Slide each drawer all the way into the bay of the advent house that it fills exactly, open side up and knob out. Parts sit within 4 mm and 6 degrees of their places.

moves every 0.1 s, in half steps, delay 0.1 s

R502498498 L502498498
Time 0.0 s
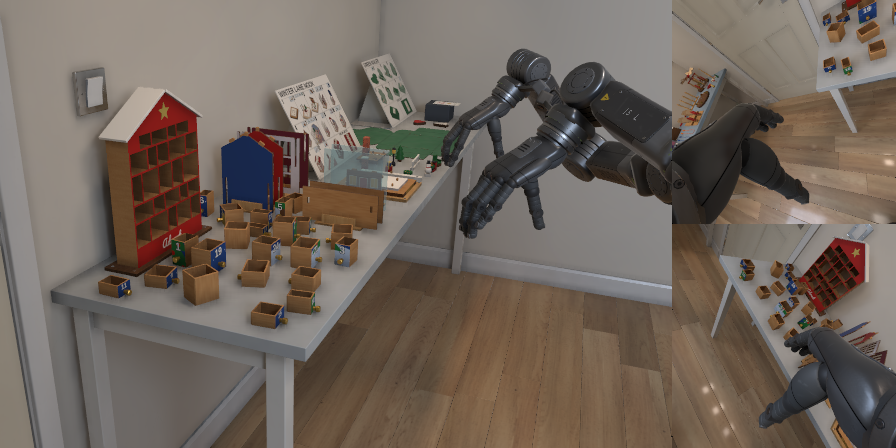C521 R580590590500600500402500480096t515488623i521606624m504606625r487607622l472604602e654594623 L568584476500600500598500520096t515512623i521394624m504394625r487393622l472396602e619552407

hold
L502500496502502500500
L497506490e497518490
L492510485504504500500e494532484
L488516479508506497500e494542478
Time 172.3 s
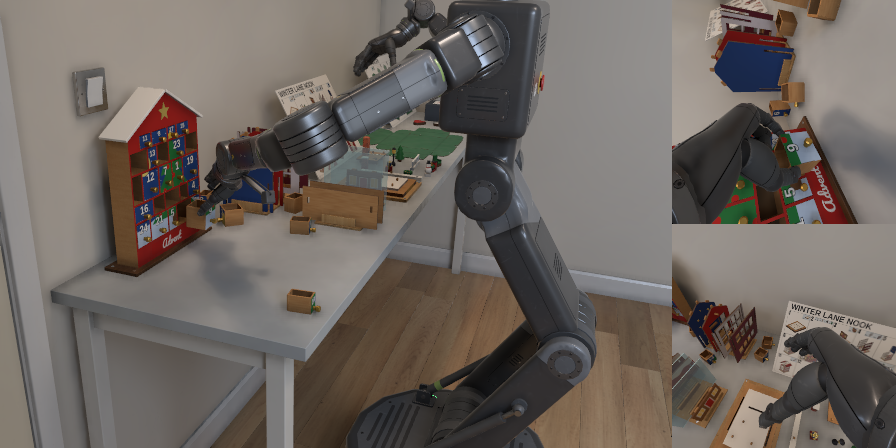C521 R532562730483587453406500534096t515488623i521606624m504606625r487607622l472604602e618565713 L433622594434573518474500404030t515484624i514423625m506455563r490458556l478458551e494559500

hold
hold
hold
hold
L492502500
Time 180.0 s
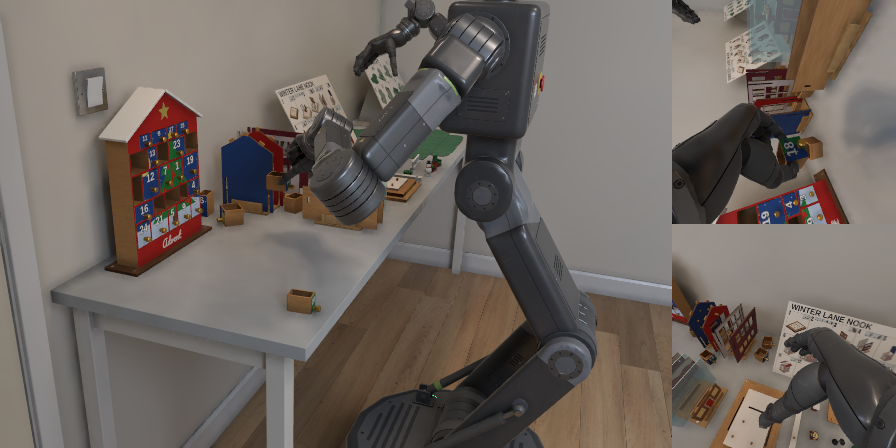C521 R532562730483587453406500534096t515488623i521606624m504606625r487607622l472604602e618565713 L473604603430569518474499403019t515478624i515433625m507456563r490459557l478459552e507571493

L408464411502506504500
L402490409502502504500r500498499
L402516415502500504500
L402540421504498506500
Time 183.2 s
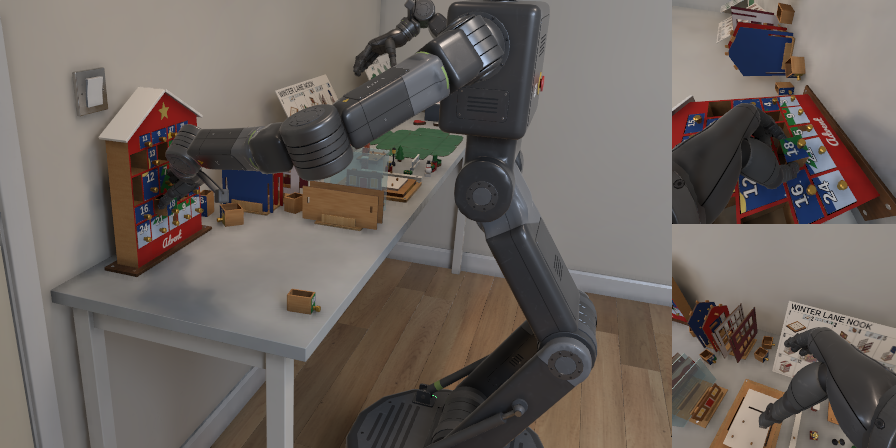C521 R532562730483587453406500534096t515488623i521606624m504606625r487607622l472604602e618565713 L417613576434571524464499407019t515478624i515433625m507455563r490457556l478459551e497560496

L486498505t500495499i501505499
L488498503t500501500i500499500
Lt500501500
Lt500502500i500498500
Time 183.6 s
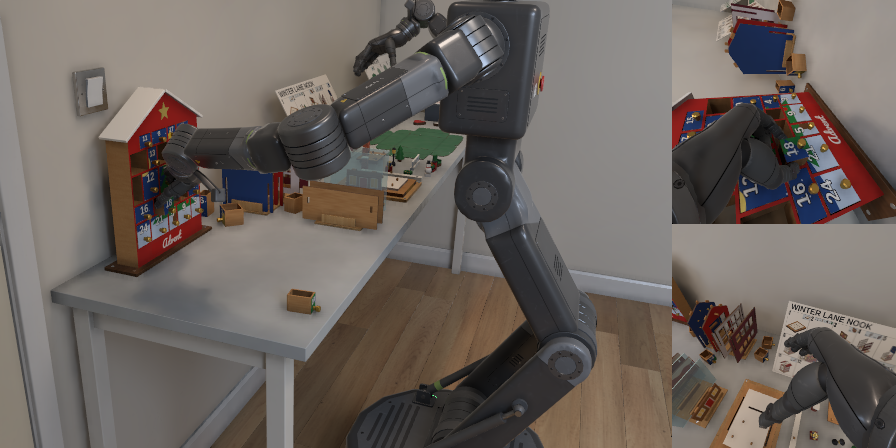C521 R532562730483587453406500534096t515488623i521606624m504606625r487607622l472604602e618565713 L415613576434572524464499407022t515479624i515431625m507455563r490457556l478459551e496560498

L504500498t500502500i500498500
L514500495t500505500i500493500m500500502r500501501l500501501
L528504491t500510500i500488500m500501506r500501502l500501504
L554512505t500513500i500485500m500502507r500502506l500501503
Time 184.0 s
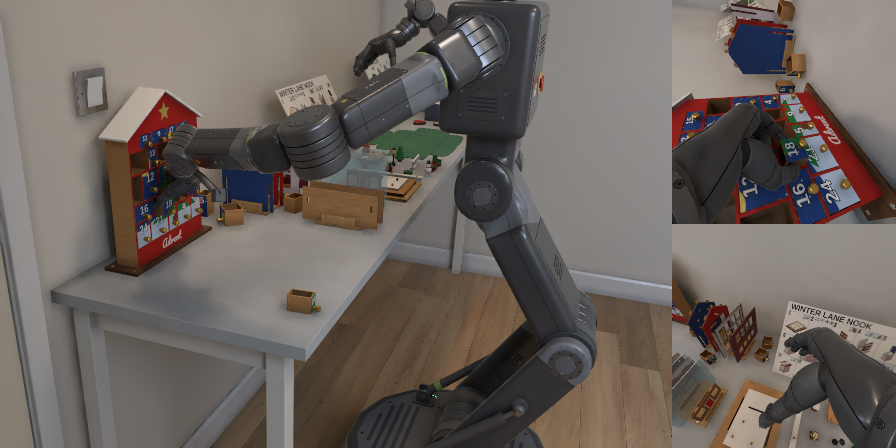C521 R532562730483587453406500534096t515488623i521606624m504606625r487607622l472604602e618565713 L416614576434571524464499407028t515483624i515426625m507455564r490458556l478459552e497560496

L571520521t500509500m500501507r500501504l501501506e517494473
L556520533m500500505r500503504e506496490
L518512533m499499504r500502503l501501504e493502512
L482504531r500501503e485510529
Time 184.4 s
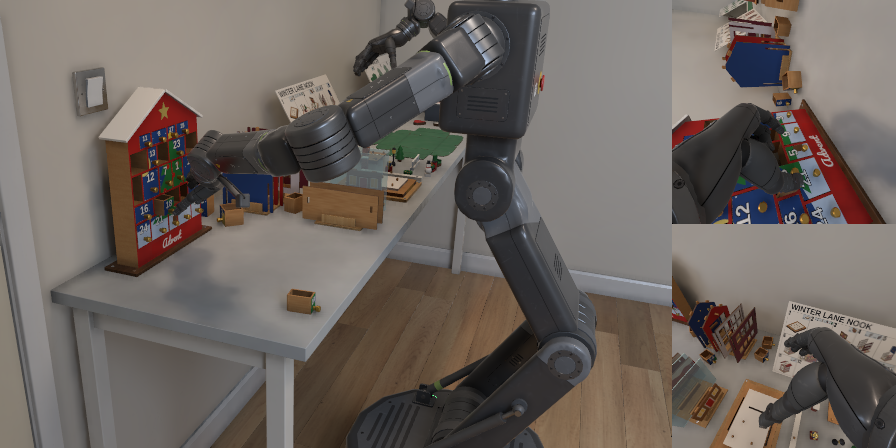C521 R532562730483587453406500534096t515488623i521606624m504606625r487607622l472604602e618565713 L427617580434571524464499407044t515494624i515413625m507457572r490460562l479461558e499560494

L461500522e480512537
L463498514e482508533
L476498507r500499501
L488498503r500499501
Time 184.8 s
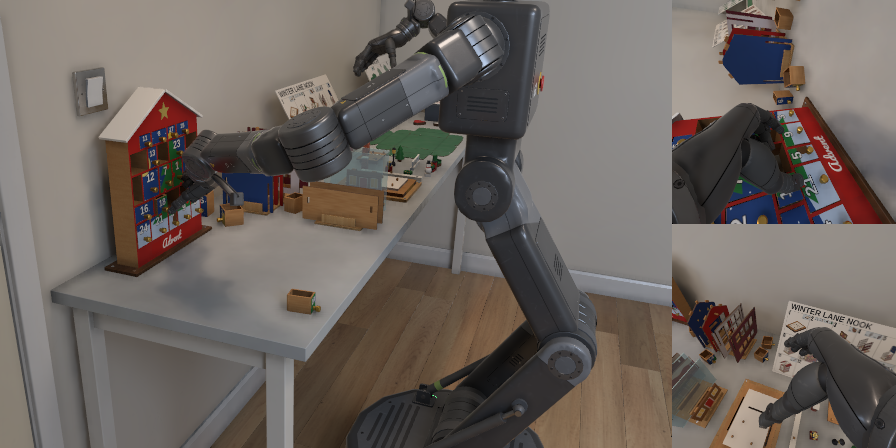C521 R532562730483587453406500534096t515488623i521606624m504606625r487607622l472604602e618565713 L421618585435572524464499407045t515494624i515413625m506456574r490461564l479461559e495562500

L498498498r500499501
L527498487
L559498481500500498500r500500501
L582498504498494494500
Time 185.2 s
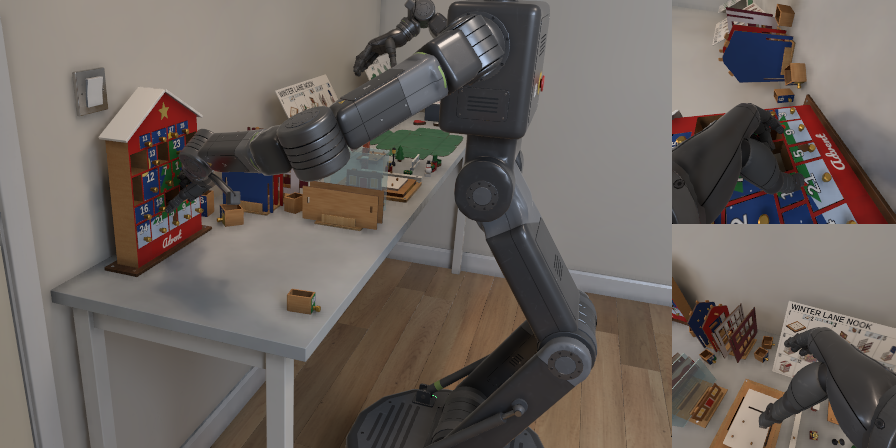C521 R532562730483587453406500534096t515488623i521606624m504606625r487607622l472604602e618565713 L424618584434572524465499407045t515494624i515413625m506456574r490460566l479461559e498560496

L584496538497488488500e505492486
L564494577495480478500e494528532
L533496602494466466500e478550581
L504496620494452456500
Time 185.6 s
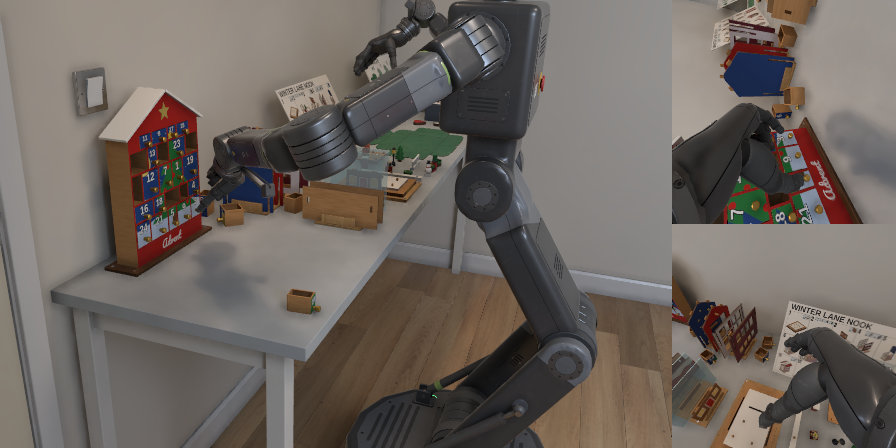C521 R532562730483587453406500534096t515488623i521606624m504606625r487607622l472604602e618565713 L439617593441579516474500403045t515494624i515413625m506456574r490460566l479461559e496564501

L490502630497444448500
L484508633501442442500
L482522625507440440500
L481536605511444444500
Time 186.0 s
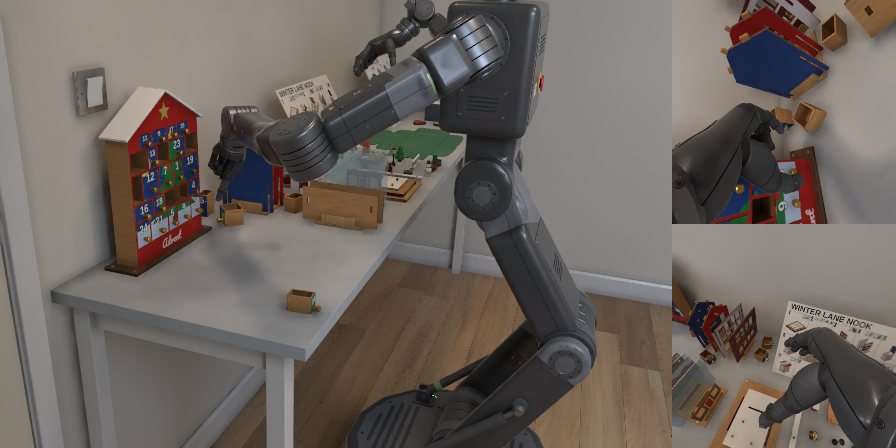C521 R532562730483587453406500534096t515488623i521606624m504606625r487607622l472604602e618565713 L438620619473596497513500401045t515494624i515413625m506456574r490460566l479461559e489569533

L487550565512456459500
L493550530509470474500
L498534508507484488500
hold
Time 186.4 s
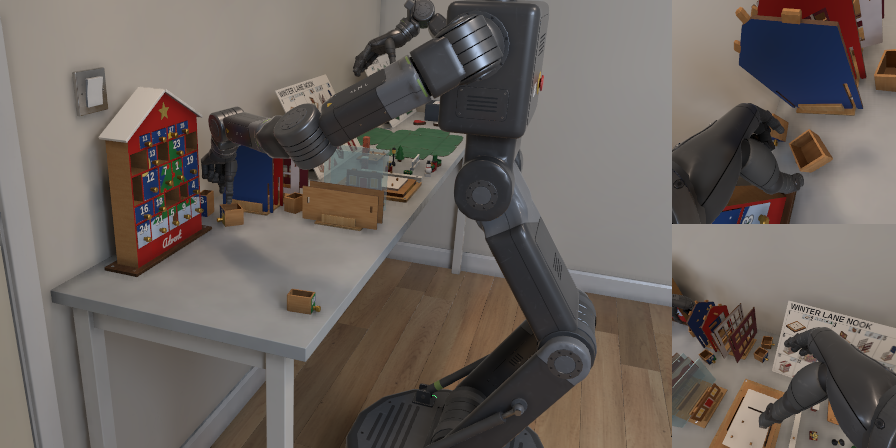C521 R532562730483587453406500534096t515488623i521606624m504606625r487607622l472604602e618565713 L436629632500600499540499408045t515494624i515413625m506456574r490460566l479461559e491571549

hold
hold
L500508496t500499500i500502500
L498520494t500495500i500506500
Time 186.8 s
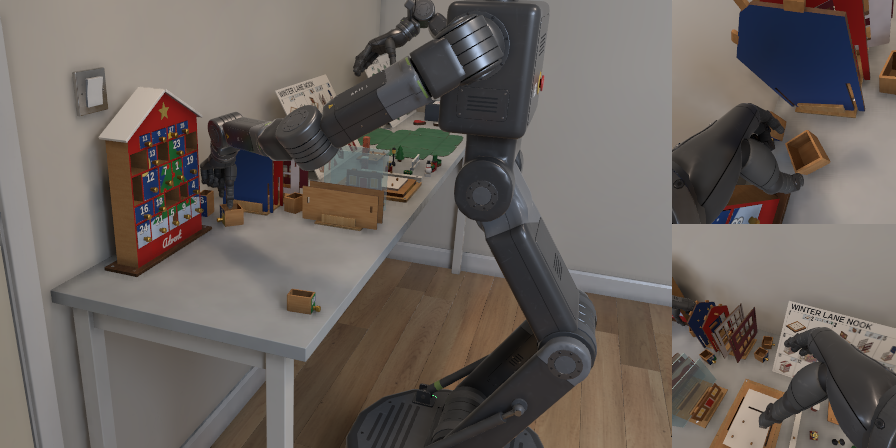C521 R532562730483587453406500534096t515488623i521606624m504606625r487607622l472604602e618565713 L437630632500600500540500408045t515494624i515413625m506456574r490460566l479461559e491571548

L498526494
L500524496t500495500i500505500
L500518498t500496500i500505500
L500512498t500496500i501505500
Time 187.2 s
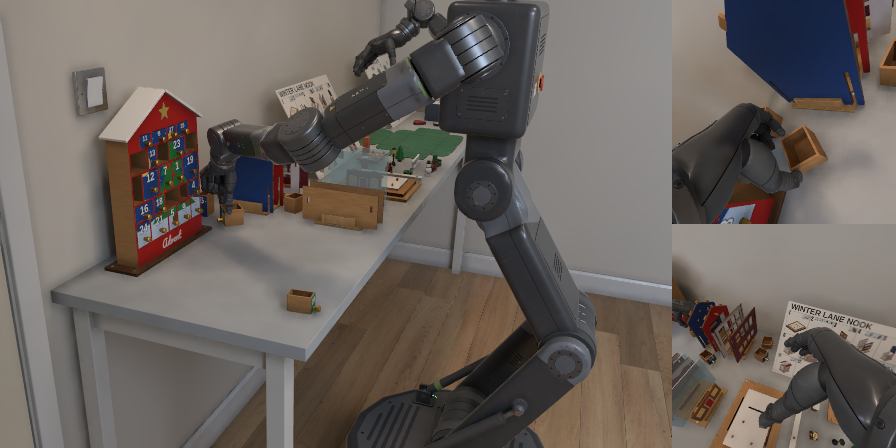C521 R532562730483587453406500534096t515488623i521606624m504606625r487607622l472604602e618565713 L436635632500600500540500408036t515489624i515419625m506456574r490460566l479461559e493572550

Lt500496500i500505500
Lt500501500i500501500
Lt500496500i500505500r500500499
Lt501489499i501511499m501500497r500500497l500500498
Lt501485498i501514498l501500497
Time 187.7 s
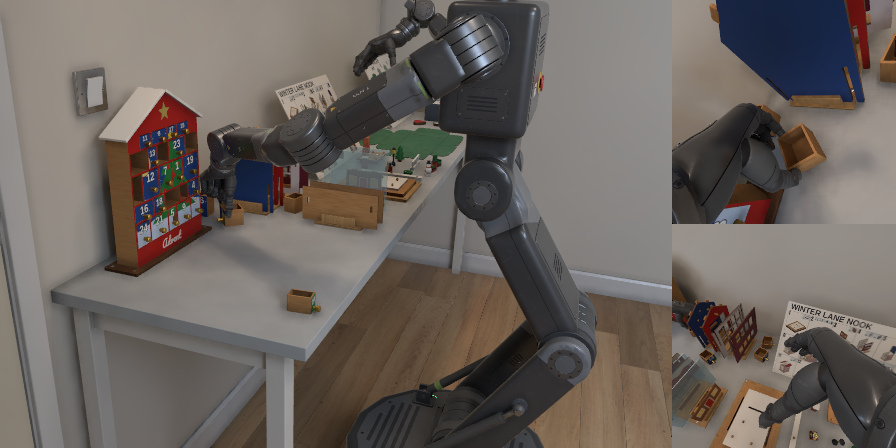C521 R532562730483587453406500534096t515488623i521606624m504606625r487607622l472604602e618565713 L436636632500600500540500408032t515487624i515423625m506456574r490460566l479461559e493573551

L502494496m500500497r500500497
L513470487500494500500t501484498i502515497m500500497r500500497l501499497
L525446471500486500500i502516497m500500497r500500497
L543442442500478500500m500500497r500500497l500500498
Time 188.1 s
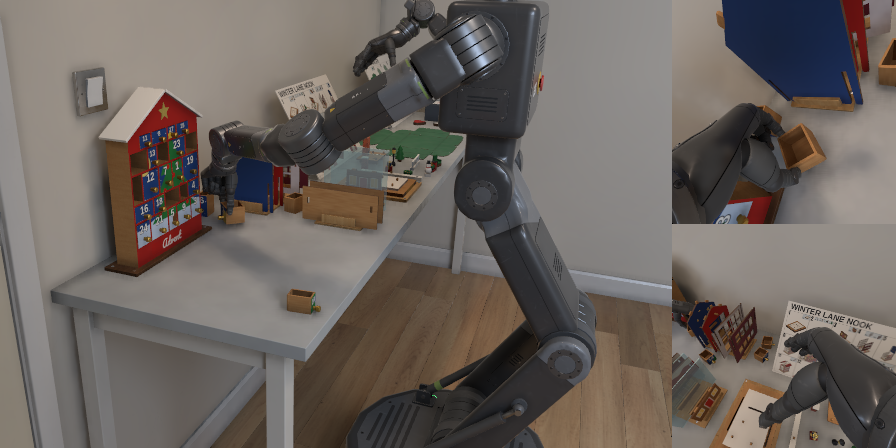C521 R532562730483586453406500534096t515488623i521606624m504606625r487607622l472604602e618565713 L438631630500600500544500410031t515486624i515424625m506456569r490460561l479460555e492573544

L558456419500472500500m500500497r500500497l500500498e508510382
L565472399500466498500
L562482381500462498500m500500497r500499498l500499498
L538502368500454498500
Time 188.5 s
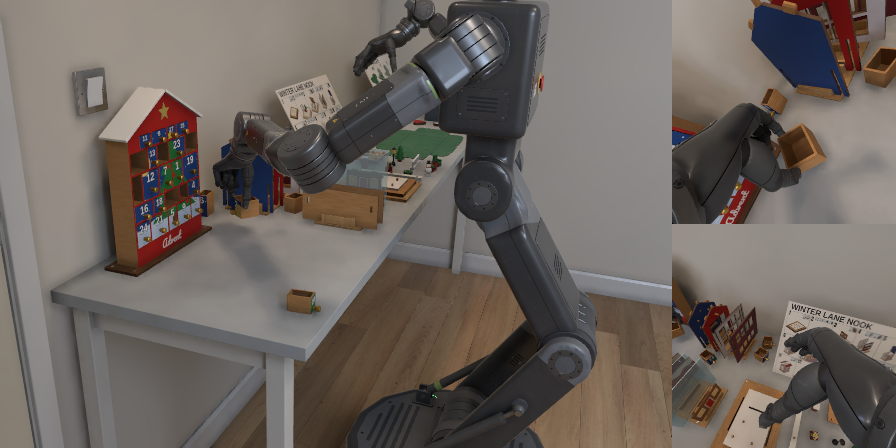C521 R532562730483586453406500534096t515488623i521606624m504606625r487607622l472604602e618565713 L450625610500600500563500423031t515486624i515424625m506456565r491460558l479460553e496576519

L507524366500446500500
L483546397500450498500m500499498r499499499l500499499
L479562439500464498500
L487554479500482500500
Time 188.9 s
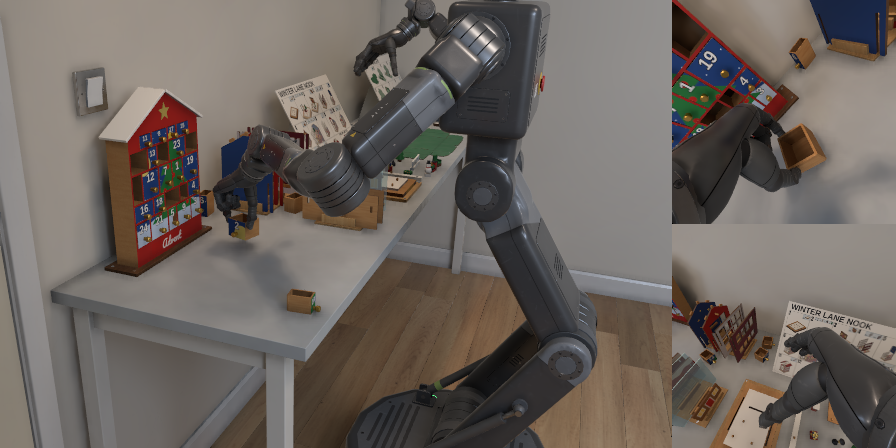C521 R532562730483587453406500534096t515488623i521606624m504606625r487607622l472604602e618565713 L450631590500600501584500445031t515486624i515424625m506455563r490459557l478459552e504578506

L494532494r500499499l500499499
hold
hold
hold
hold
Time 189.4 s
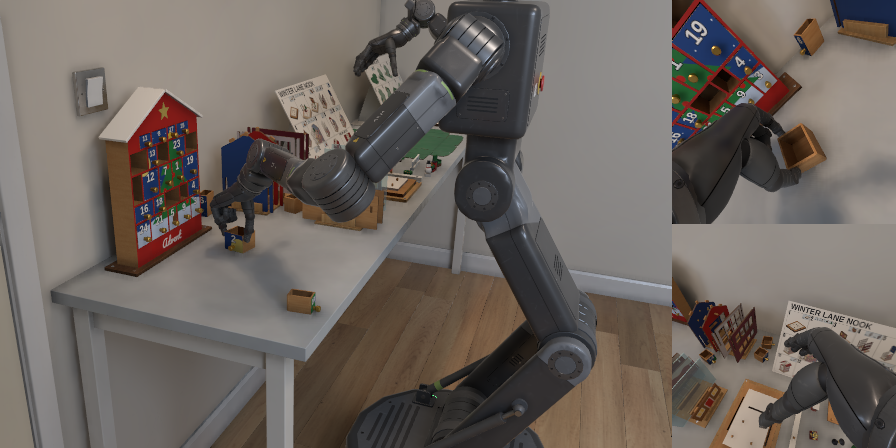C521 R532562730483587453406500534096t515488623i521606624m504606625r487607622l472604602e618565713 L449636589500600501586501449031t515486624i515424625m506455563r490458556l478458551e506581506

hold
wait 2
L500500496498500500500t500488499i501511499r500499500
Lt500496500i500504500
Lt500501500i500499500r500501500
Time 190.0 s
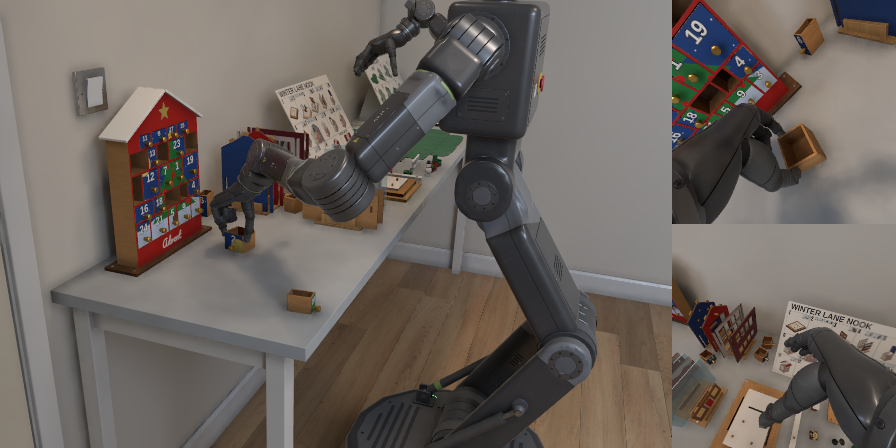C521 R532562730483587453406500534096t515488623i521606624m504606625r487607622l472604602e618565713 L449637589500600500586500449031t515486624i515424625m506455563r490458556l478458551e506581506

L500500498502500500500t500501500i500499500r500501500
Lt500502500i500499500
L500500498504500496500t500502500i500498500
L498500494525500483500t500504500i500497500
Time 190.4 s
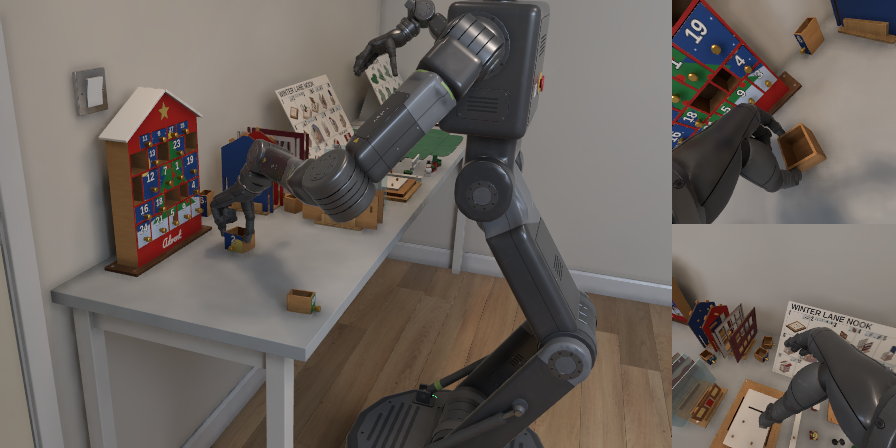C521 R532562730483587453406500534096t515488623i521606624m504606625r487607622l472604602e618565713 L449637589500600501586500449035t515488624i515421626m506455563r490458556l478458551e506581506

L496502490547500472500t500502500i500496500m500500501r500500501l500500501
L495502486560500465500t500500499m500501505r500501502l500502504e522498465
L493502488562498463500t500499500m500501506r500501506l501503504e533520486
L493502488562498465500m500500506r500501504l500501503e540540508
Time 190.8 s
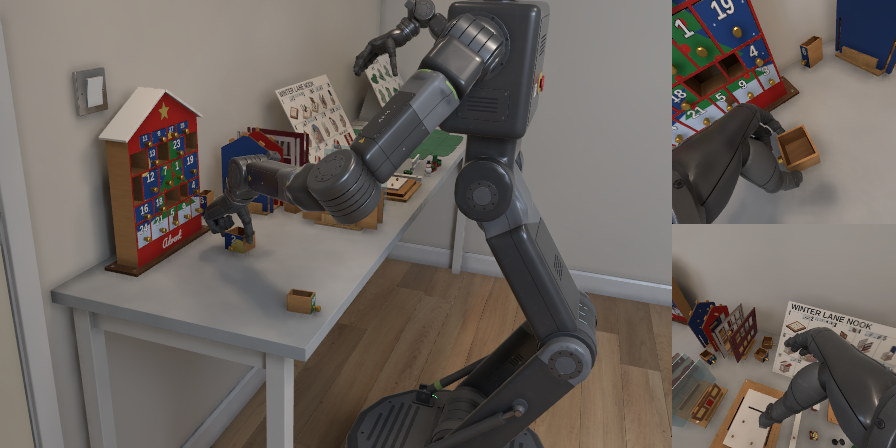C521 R532562730483587453406500534096t515488623i521606624m504606625r487607622l472604602e618565713 L449637588522591536586499449038t515490624i515418626m506456567r490459559l478460554e510581500

L494504490560498467500m500500506r500500503l501502503e537546524
L496504494547500474500m500501505r500500502l501502503e523534525
L500500498525500487500l501501503
L500498500508500496500m500500502r500500502
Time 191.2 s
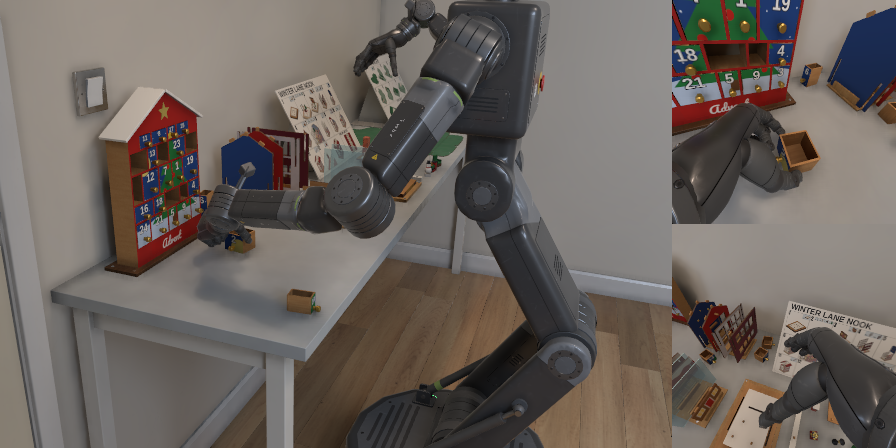C521 R532562730483587453406500534096t515488623i521606624m504606625r487607622l472604602e618565713 L449637588536570562586500450037t515489624i515418626m506457573r490460563l479462557e515588504

Lr500500502
Lr500500502l500500501
Lr500500502
Ll500499501
hold
L500498500
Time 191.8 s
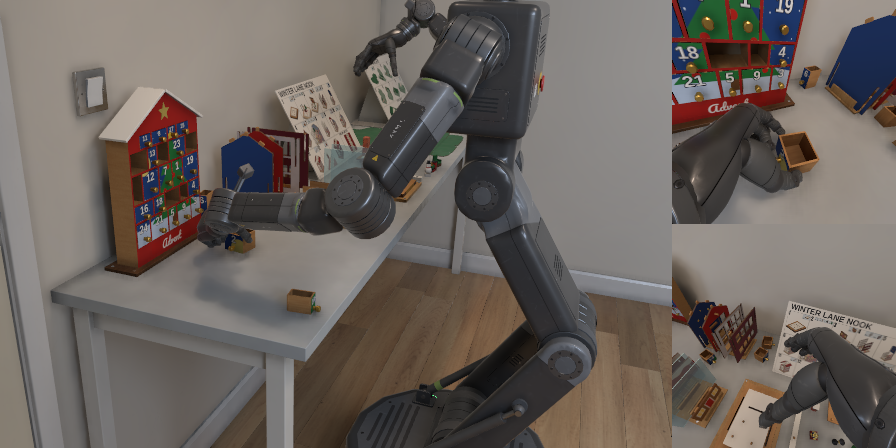C521 R532562730483587453406500534096t515488623i521606624m504606625r487607622l472604602e618565713 L449637588536569562587500450038t515489624i515418626m506456574r490460566l479461559e515588504

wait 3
L502498496t500495500i500505500
hold
Li500505500
L500498498t500501500i501501500
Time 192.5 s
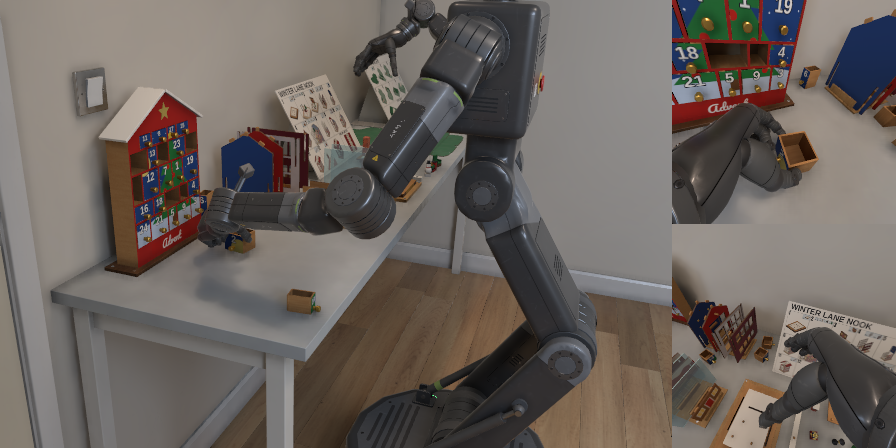C521 R532562730483587453406500534096t515488623i521606624m504606625r487607622l472604602e618565713 L449637588536569562587500450033t515486624i515421626m506456574r490460566l479461559e515588504

Lt500491499i501510499m500500499r500500499l500500499
Lt501481497i502519496m500500497r500500497l500500497
Lt502473495i503525494
L500494498m500500497r500500497l501499497
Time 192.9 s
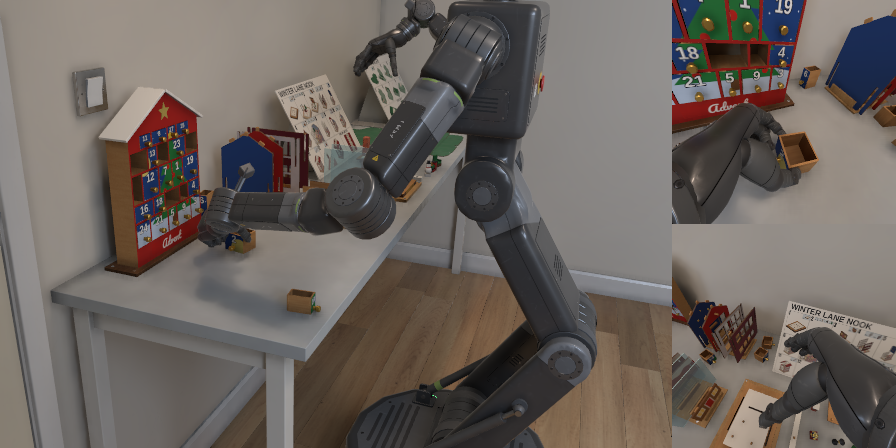C521 R532562730483587453406500534096t515488623i521606624m504606625r487607622l472604602e618565713 L449637588536569562587500450031t515485624i515423625m506456573r490460565l479461558e515588504

L500464498500494500500t502472494i503526494m500500497r500500497
L498432494502486500500m500500497l501499498
L495414478502468500500m500500497r500500497l500500498e521474441
L494410466504450498500e545492444
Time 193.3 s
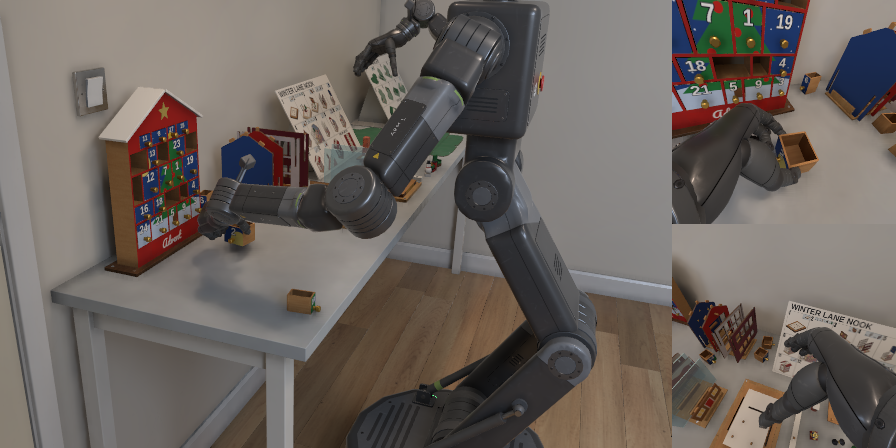C521 R532562730483587453406500534096t515488623i521606624m504606625r487607622l472604602e618565713 L448628587532569565590500456030t515484624i515424625m506456569r491460561l479460555e517584497

L490408455504436498500t503473494m500500497r500500497l500500498e564512459
L485414447506430498500e569530483
L477418439506426500500m500500497r499499498l500499498e568544509
L471422435506420500500
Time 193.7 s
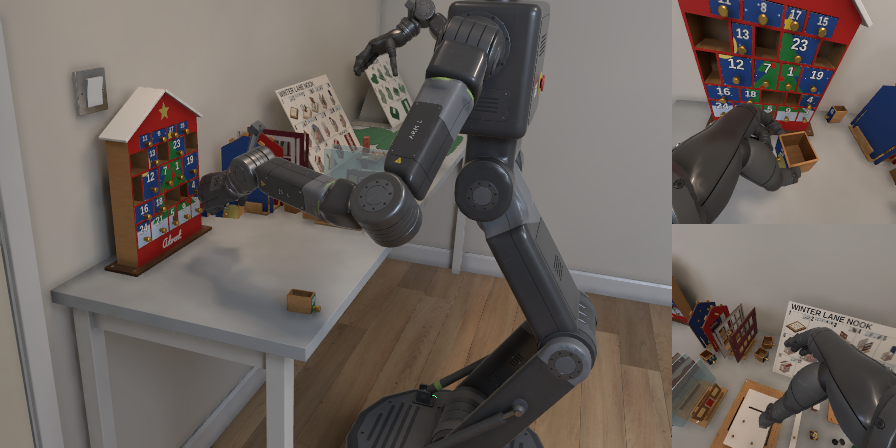C521 R532562730483587453406500534096t515488623i521606624m504606625r487607622l472604602e618565713 L445610578501567574600500499030t515484624i515423625m506456565r491460558l479460552e530589492

L465424430506416500500
L459426430506412500500m500499499r500499499l500499499
L453434436506412502500
L442442449506412502500e460532624
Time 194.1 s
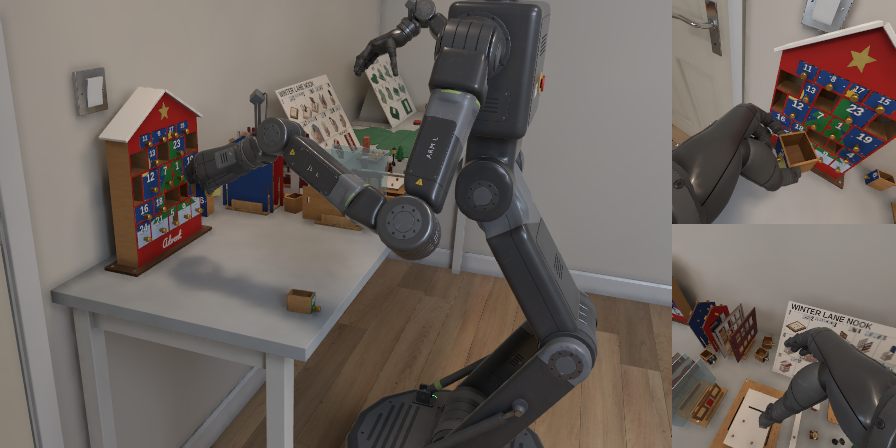C521 R532562730483587453406500534096t515488623i521606624m504606625r487607622l472604602e618565713 L436594564458564564584500554030t515484624i515423625m506456563r490458556l478458551e535600509

L434452465504416502500r500498499e438512627
L430470491502438500500
L437486509500460500500
L461496512500480500500
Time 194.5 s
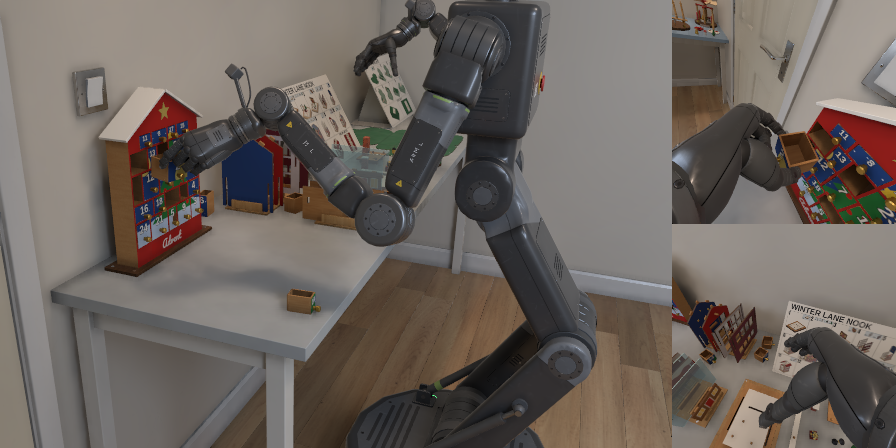C521 R532562730483587453406500534096t515488623i521606624m504606625r487607622l472604602e618565713 L422585557431561538547500588030t515484624i515423625m506455563r490457555l478458551e523600530

hold
hold
hold
hold
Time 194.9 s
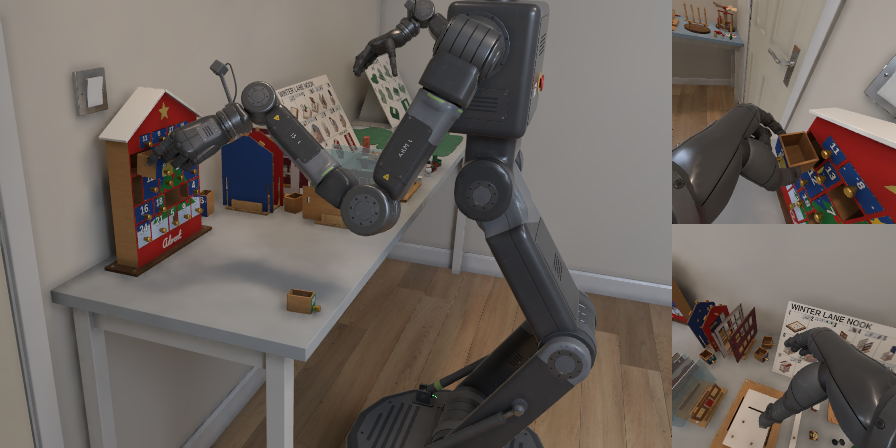C521 R532562730483587453406500534096t515488623i521606624m504606625r487607622l472604602e618565713 L419585558428561533542500591030t515484624i515423625m506455563r490457555l478458551e522600532

L498502500
L498504498
L498502498
hold
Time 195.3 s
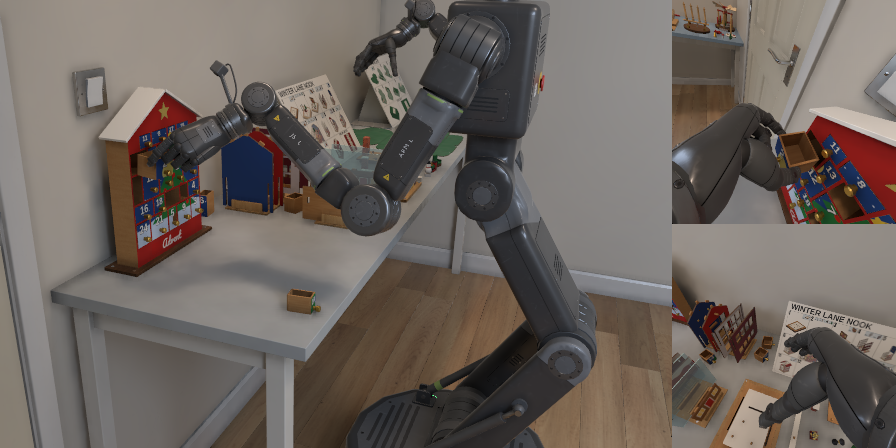C521 R532562730483587453406500534096t515488623i521606624m504606625r487607622l472604602e618565713 L419586558428561533542500591030t515484624i515423625m506455563r490457555l478458551e522600532

hold
L492500502502500500500
L484500503504500502500
L480502501
L482504499500500498500
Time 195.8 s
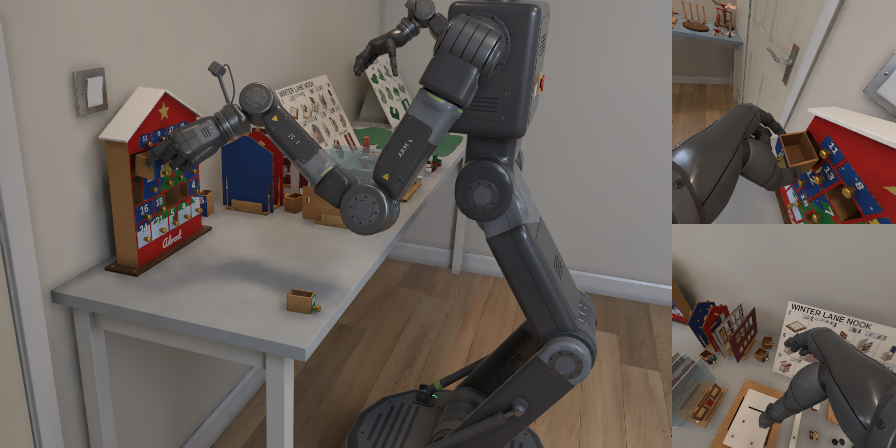C521 R532562730483587453406500534096t515488623i521606624m504606625r487607622l472604602e618565713 L417586559428560534542499591030t515484624i515423625m506455563r490457555l478458551e521599533

L476498509496492490500e463480522
L471490519493484482500e438462537
L477488515493486484500e449466530
L490494506496494492500
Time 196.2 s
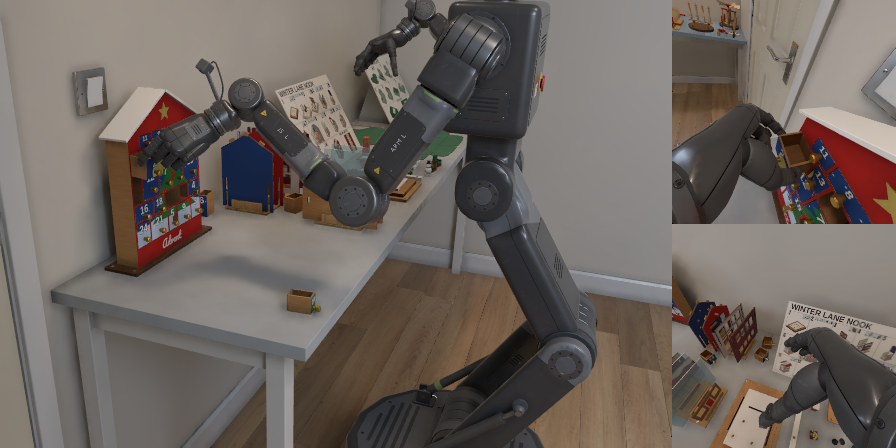C521 R532562730483587453406500534096t515488623i521606624m504606625r487607622l472604602e618565713 L413586561430566529537499593030t515484624i515424625m506455563r490457555l478458551e514596537

hold
L502500496
hold
hold
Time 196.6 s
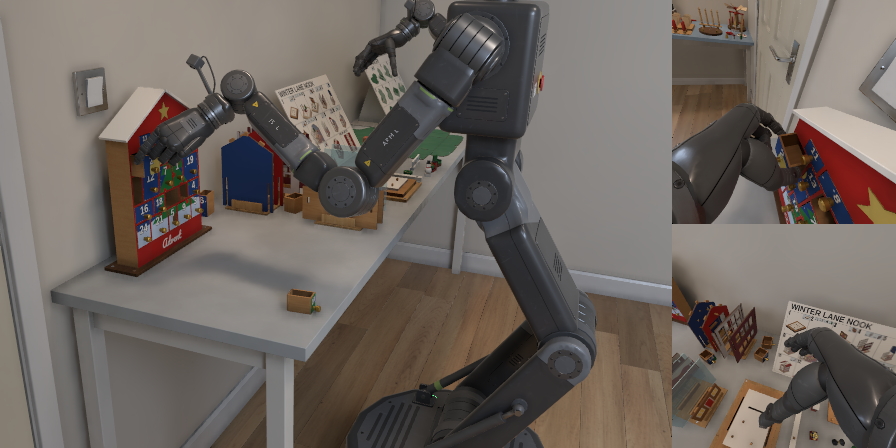C521 R532562730483587453406500534096t515488623i521606624m504606625r487607622l472604602e618565713 L412585562432569526535499594030t515484624i515424625m506455563r490457555l478458551e511594538

L500498498
L500496496
hold
hold
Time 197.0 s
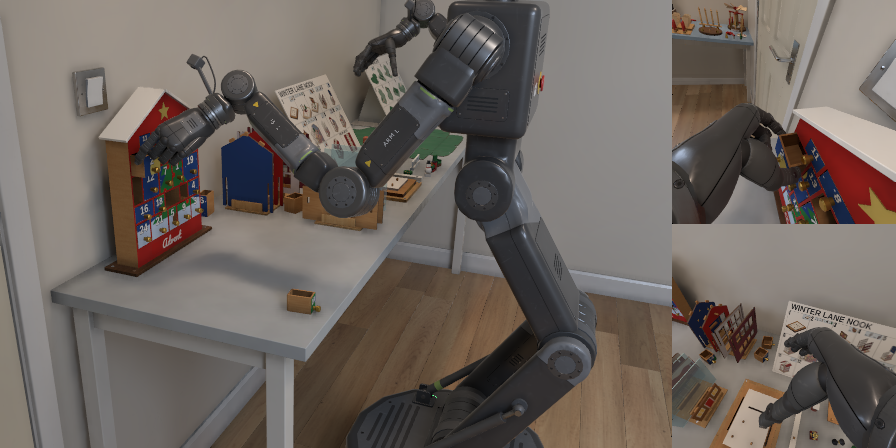C521 R532562730483587453406500534096t515488623i521606624m504606625r487607622l472604602e618565713 L412585561432568526535499594030t515484624i515424625m506455563r490457555l478458551e511593538

hold
L490498502t501486498i501514498
L480498505500500498500t500499500i500501500
L484498505500500500500t500501500i500499500
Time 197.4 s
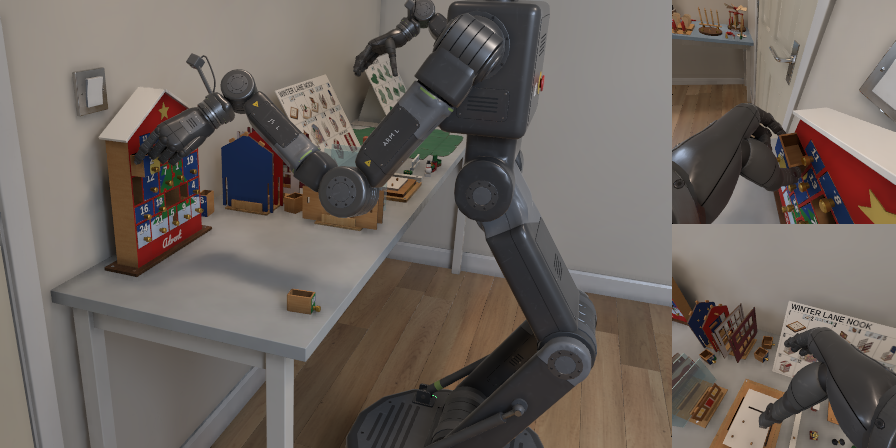C521 R532562730483587453406500534096t515488623i521606624m504606625r487607622l472604602e618565713 L410585562432569526535499594031t515485624i515423626m506455563r490457555l478458551e510592539

Lt500501500i500499500
L500500498t500502500i500498500
L502500496t500502500i500498500
L514502493t500504500i500496500m500501504r500502504l500502503
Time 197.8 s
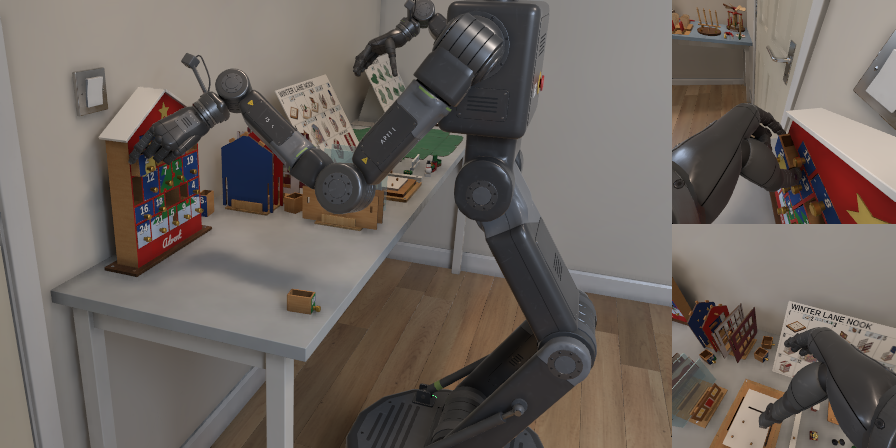C521 R532562730483587453406500534096t515488623i521606624m504606625r487607622l472604602e618565713 L409585563432569526535499594034t515487625i515421626m506455563r490457555l478458551e510592540

L528506491t500502500i500497500m500501507
L554518501m500501507r500502507l501502506e533524478
L569530515m500500506r500500504l500500504e538526470
L553530527t500499500m500500504r500500504l500500502e527518483
